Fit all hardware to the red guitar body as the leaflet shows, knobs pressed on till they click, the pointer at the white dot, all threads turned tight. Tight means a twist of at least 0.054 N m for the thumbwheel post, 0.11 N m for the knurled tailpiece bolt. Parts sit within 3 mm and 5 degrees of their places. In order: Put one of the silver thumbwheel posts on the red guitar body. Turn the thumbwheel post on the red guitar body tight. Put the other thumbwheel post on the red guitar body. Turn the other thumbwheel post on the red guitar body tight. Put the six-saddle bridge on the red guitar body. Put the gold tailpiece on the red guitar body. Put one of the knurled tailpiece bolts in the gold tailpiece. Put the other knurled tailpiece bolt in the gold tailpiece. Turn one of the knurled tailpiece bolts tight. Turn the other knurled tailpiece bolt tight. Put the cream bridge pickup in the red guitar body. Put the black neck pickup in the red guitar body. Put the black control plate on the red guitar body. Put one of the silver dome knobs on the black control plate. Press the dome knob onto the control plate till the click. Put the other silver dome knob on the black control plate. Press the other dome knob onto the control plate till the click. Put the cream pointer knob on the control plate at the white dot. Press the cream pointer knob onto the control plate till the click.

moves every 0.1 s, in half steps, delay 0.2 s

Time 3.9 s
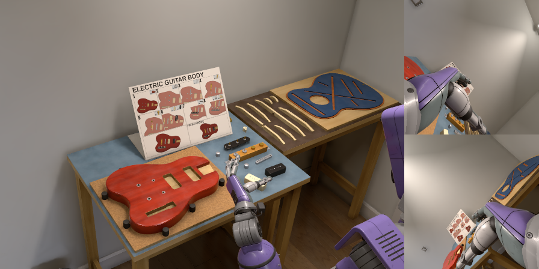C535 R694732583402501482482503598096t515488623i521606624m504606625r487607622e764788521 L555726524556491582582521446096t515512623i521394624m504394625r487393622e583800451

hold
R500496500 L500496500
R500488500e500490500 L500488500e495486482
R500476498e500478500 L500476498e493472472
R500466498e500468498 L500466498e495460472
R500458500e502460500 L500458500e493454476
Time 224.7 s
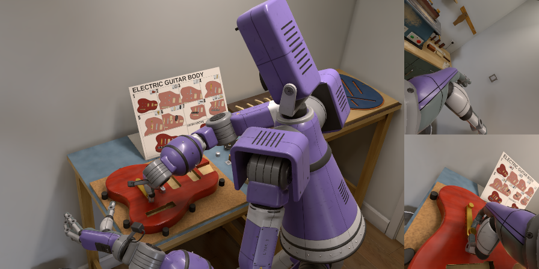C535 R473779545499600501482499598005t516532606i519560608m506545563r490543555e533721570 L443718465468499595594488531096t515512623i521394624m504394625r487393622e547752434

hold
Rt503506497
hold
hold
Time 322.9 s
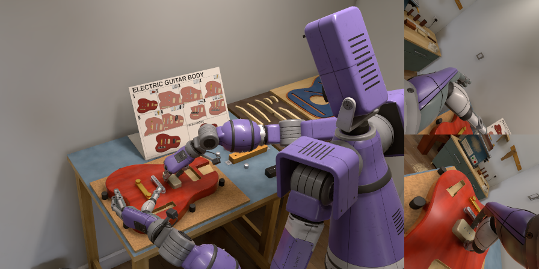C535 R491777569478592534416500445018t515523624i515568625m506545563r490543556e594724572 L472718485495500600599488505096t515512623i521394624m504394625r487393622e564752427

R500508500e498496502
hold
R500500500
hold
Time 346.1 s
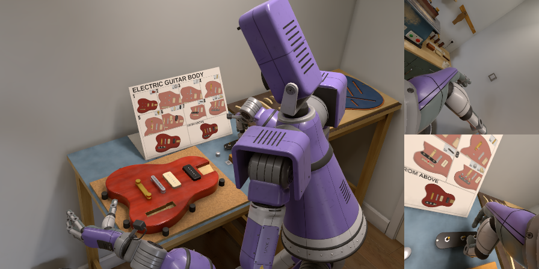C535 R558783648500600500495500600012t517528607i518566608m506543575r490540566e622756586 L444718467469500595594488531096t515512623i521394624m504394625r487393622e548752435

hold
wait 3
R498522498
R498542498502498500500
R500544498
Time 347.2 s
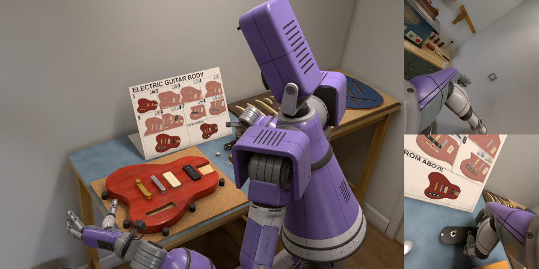C535 R558792647500600501494499600012t517528607i518566608m506543575r490540566e623757583 L444718467469500595594488531096t515512623i521394624m504394625r487393622e548752435

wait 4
Rt500505499i500495500
hold
hold
Rt500502500i500495500
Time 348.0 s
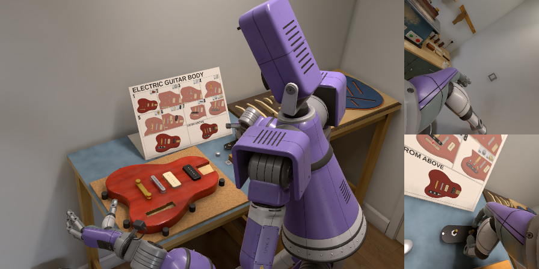C535 R558792647500600501494499600008t517530606i518564608m506543575r490540566e623757583 L444718467469500595594488531096t515512623i521394624m504394625r487393622e548752435

Ri500495500
Rt500502500
Rt500503500i500495500
Rt500503500i500495500
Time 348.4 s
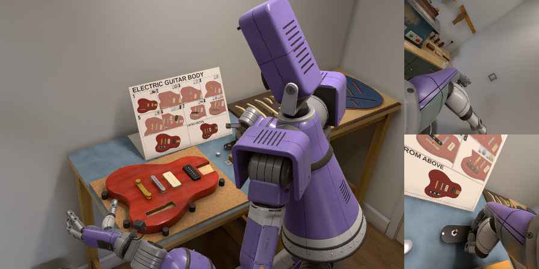C535 R558792647500600501494499600002t517533606i518558608m506543575r490540566e623757583 L444718467469500595594488531096t515512623i521394624m504394625r487393622e548752435

Rt500503500i500495500
Rt500499500i500499500
Rt501503498i501496497m500500498r500500499
R500504500r500501498
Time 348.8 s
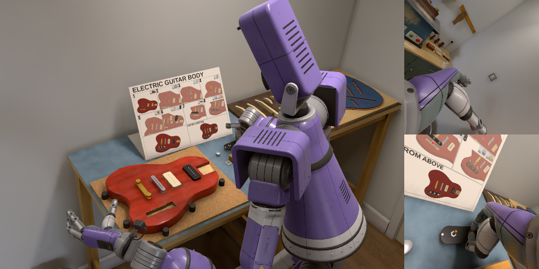C535 R558792647500600501494499600000t517535607i519554609m506543575r490540566e623757583 L444718467469500595594488531096t515512623i521394624m504394625r487393622e548752435

Rt501505498i501496498m500500497
Rr500501498
R500502500t500505498i500496498m500500498r500500498
Ri501495498m500500498r500500498
Rt501506497i501494497
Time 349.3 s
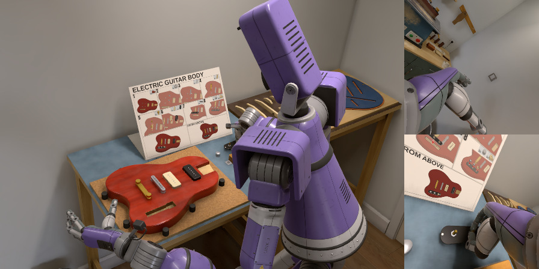C535 R558792647500600501494499600000t517536606i519553607m507543571r490541563e623757583 L444718467469500595594488531096t515512623i521394624m504394625r487393622e548752435

R500504500
Rt501508497i501493497m500501498r500500499
hold
Rt501509496i501492496r500500498
hold
R500504498t502510495i502491495m500500499r500501499
R500486500
R500464500t502511494i502490495m500500499r500501499
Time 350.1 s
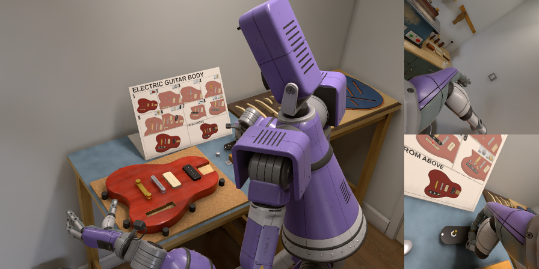C535 R558792647500600501494499600000t517536606i519553607m507544568r490541560e623757583 L444718467469500595594488531096t515512623i521394624m504394625r487393622e548752435

R493442488500496500500t502512493i503489493m500500499
R479434465500488500500t502513493i503488493m500500499
R470442451500478500500t502514492i503488492m500500499r500500499
R468462451498468498500
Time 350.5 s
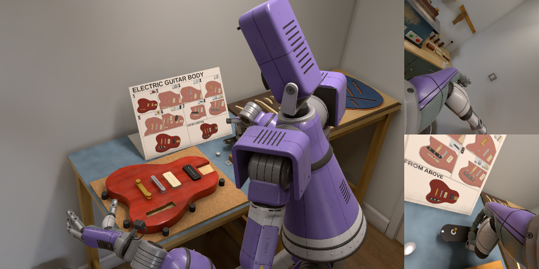C535 R555780642500600501488499599000t518537606i519552608m507544567r490542559e622757585 L444718467469500595594488531096t515512623i521394624m504394625r487393622e548752435

R470480453498464498500t502515491i503487491m500500499
R472486457500464500500
R472488457500462502500t502516490i503485490m500500499r500500499e517490513
R472490457498462500500
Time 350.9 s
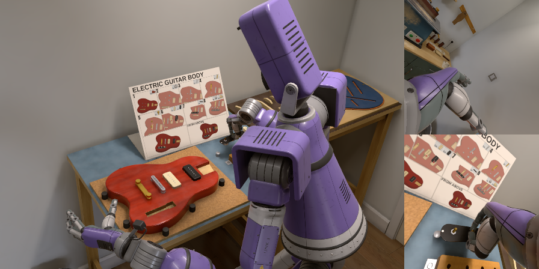C535 R549776634500600501465499594000t518537606i519552608m507544566r490542558e623756586 L444718467469500595594488531096t515512623i521394624m504394625r487393622e548752435

R474490457498462500500t502517489i503484489m500500499
R472490459500464500500
R472492457500464500500t502519488i503484488m500500498r500501499
R472492457498462502500i504483487
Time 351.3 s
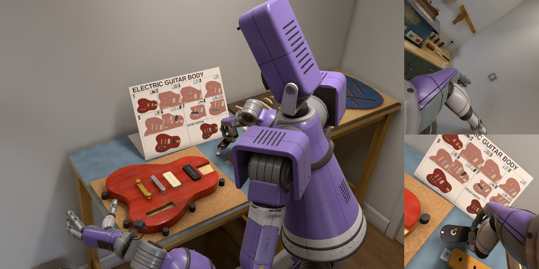C535 R543773624501600501441500580000t518537606i519552608m507544565r490542558e626754589 L444718467469500595594488531096t515512623i521394624m504394625r487393622e548752435

R474492457498462502500
R474492457500464500500
R474494459500464500500
R472494459498464500500
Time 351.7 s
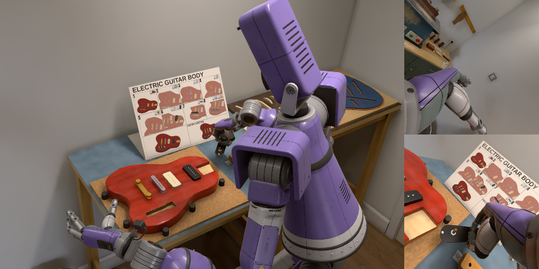C535 R537772615500600501420500561000t517537606i519552608m507544563r490543557e625752593 L444718467469500595594488531096t515512623i521394624m504394625r487393622e548752435

R472494457498464500500
R472494457498462500500
R474494457500462502500
R474494457500464502500
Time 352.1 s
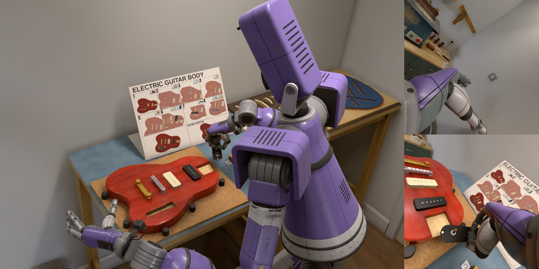C535 R530770604500600501405500532000t517537606i519552608m507544563r490543557e622751597 L444718467469500595594488531096t515512623i521394624m504394625r487393622e548752435

R472494457498464500500
R472496457498464500500
R472496457500464500500
R472496457500462500500
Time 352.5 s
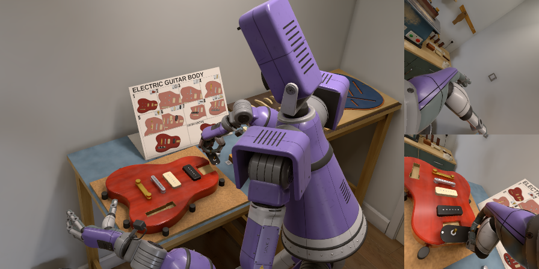C535 R524770596500600500400500509000t517537606i519552608m507544563r490543557e617750601 L444718467469500595594488531096t515512623i521394624m504394625r487393622e548752435

R472496457498462500500
R472496457498464500500
R472496457498464500500
R474496457500462500500
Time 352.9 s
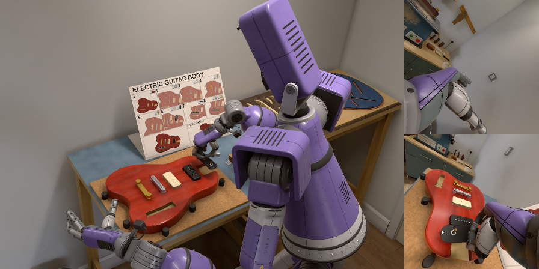C535 R518769586500600501402500481000t517537606i519552608m507544563r490543557e608749604 L444718467469500595594488531096t515512623i521394624m504394625r487393622e548752435

R474496457500462500500
R472496457498464500500
R472498455498464500500
R472498457500464502500
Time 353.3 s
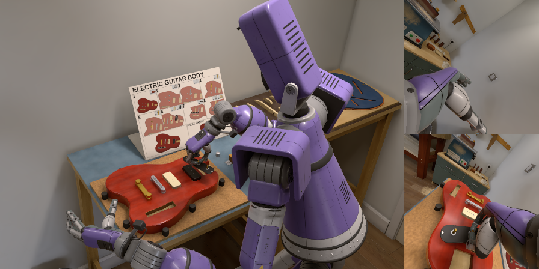C535 R512768577500600500411500454000t517537606i519552608m507544563r490543557e598749605 L444718467469500595594488531096t515512623i521394624m504394625r487393622e548752435

R472498457500464502500
R472498457498464500500
R472498457498464500500
R472498455500462500500
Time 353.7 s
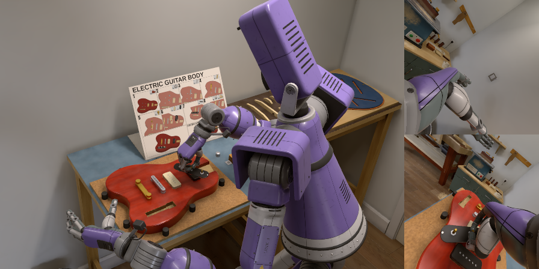C535 R506768567500600500427500431000t517537606i519552608m507544563r490543557e587748604 L444718467469500595594488531096t515512623i521394624m504394625r487393622e548752435

R472498455500462500500
R472498457500464500500
R474500459500464500500
R472500457500464500500
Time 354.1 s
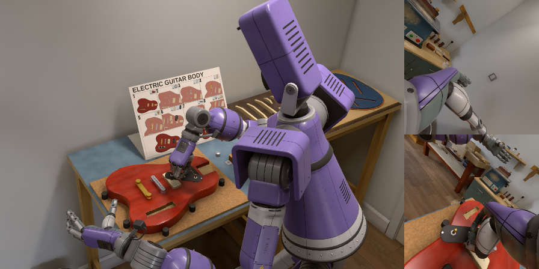C535 R499768556500600500453500412000t517537606i519552608m507544563r490543557e574745601 L444718467469500595594488531096t515512623i521394624m504394625r487393622e548752435

R472500457500464500500
R472500455500464500500
R470500453500464500500
R466502449500464500500
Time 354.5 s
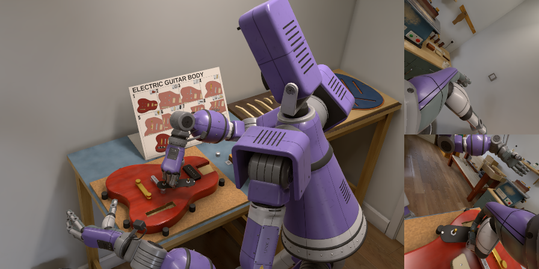C535 R492768547500600500479500402000t517537606i519552608m507544563r490543557e561741595 L444718467469500595594488531096t515512623i521394624m504394625r487393622e548752435

R463508440498468500500
R459514436500476502500
R468512449500486502500
R485504473500494500500
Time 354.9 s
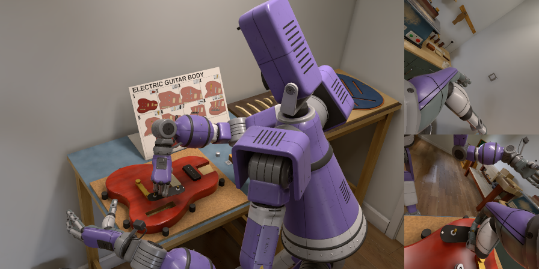C535 R485770535500600500500500400000t517537606i519552608m507544563r490543557e548735584 L444718467469500595594488531096t515512623i521394624m504394625r487393622e548752435

hold
R500500502500500502500t503519487m500501499r500500499
hold
hold
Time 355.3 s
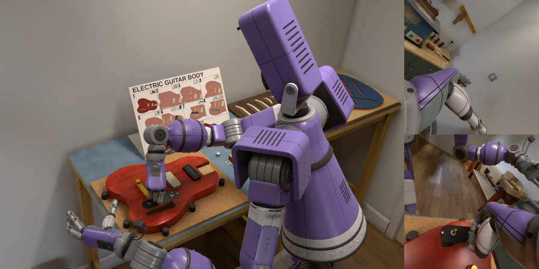C535 R483771532500600500503500400000t517537606i519552608m507545563r490543556e546734581 L444718467469500595594488531096t515512623i521394624m504394625r487393622e548752435

R500518500
R500536500e504500504
R500528500e502498506
Re500498504
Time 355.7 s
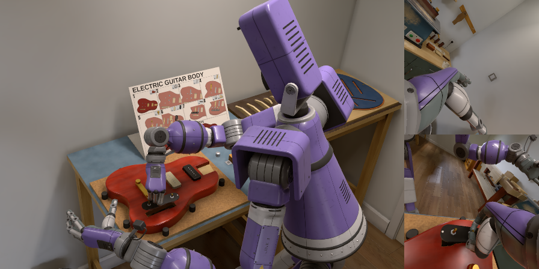C535 R483775532500600500503500400000t518537606i519552608m507545562r490543556e546734581 L444718467469500595594488531096t515512623i521394624m504394625r487393622e548752435

R500500500
hold
hold
hold
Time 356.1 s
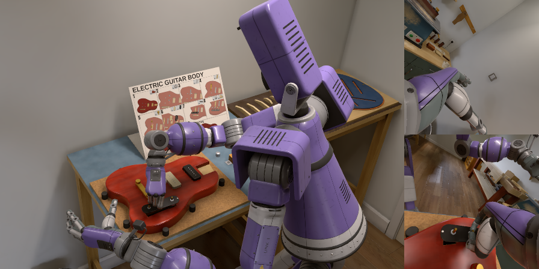C535 R483776532500600500503500400000t518537606i519552608m507545562r490543556e546734582 L444718467469500595594488531096t515512623i521394624m504394625r487393622e548752435

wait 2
R500502500498496498500
R500504500496492496500
R500502498496492496500
R498502498496494498500e490488502
R498502500496494498500
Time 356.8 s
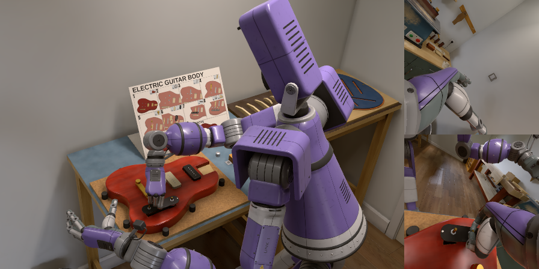C535 R483776532502600498506498400000t518537606i519552608m507545562r490543556e545733581 L444718467469500595594488531096t515512623i521394624m504394625r487393622e548752435

R500504502496494498500e490486504
R500504498496494496500
R500504500498494498500e490488500
R500504500e494490506
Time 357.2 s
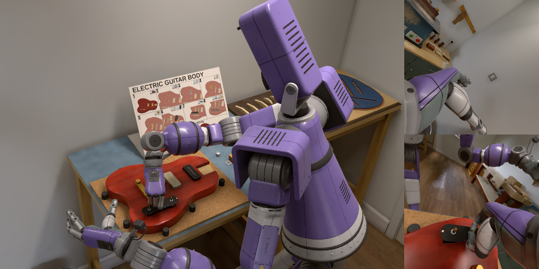C535 R483777532504600495511495401000t518537606i519552608m507545562r490543556e543730581 L444718467469500595594488531096t515512623i521394624m504394625r487393622e548752435

R500504502500500500500e496492508
R500506500e498496504
R500506500e498496504
R500506500e498494506
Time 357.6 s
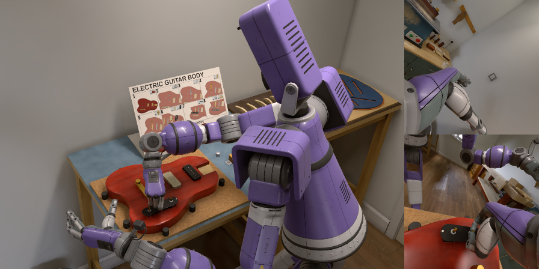C535 R483778532505600495513494401000t518537606i519552608m507545562r490543556e542728582 L444718467469500595594488531096t515512623i521394624m504394625r487393622e548752435

R500506500e498496504
R500508500
R500508500
R500510500
